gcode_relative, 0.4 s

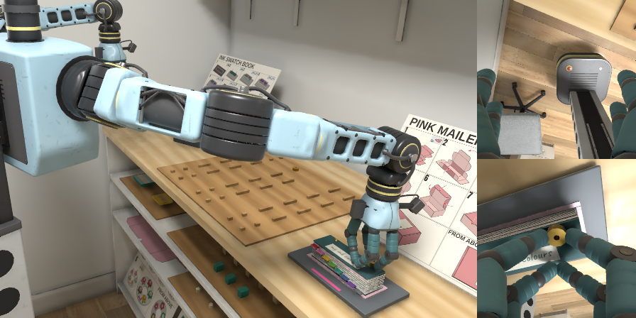R 320 -639 66, -7 5 -100, -59 -80 0, 13, tips 18 -14 130, 19 15 131, -19 7 128, -19 -6 128. L 416 222 237, 0 0 -100, 0 -100 0, 112, tips 19 66 131, 19 -66 131, -19 -66 131, -19 66 131. Base. Camera -401 -877 538, 74 56 -36, 62 -79 4

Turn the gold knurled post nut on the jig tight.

T1 G91 G1 X13.1 Y3.8 Z-0.1 A-0.2 B0.2 C-46.2 S0.4
